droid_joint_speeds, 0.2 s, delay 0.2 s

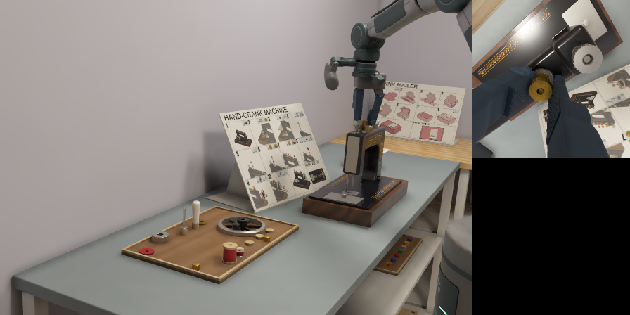R joints 62 31 82 0 67 16, 316 -535 254, 0 1 -100, 98 20 0, 23. Torso joints 167. Base. Camera 498 1157 521, 10 -97 -23, -99 -11 5

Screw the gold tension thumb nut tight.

[0.02, 0.04, -0.06, -0.03, 0.03, 2.12, 0.80, 0.000, 0.000, 0.000, 0.00]
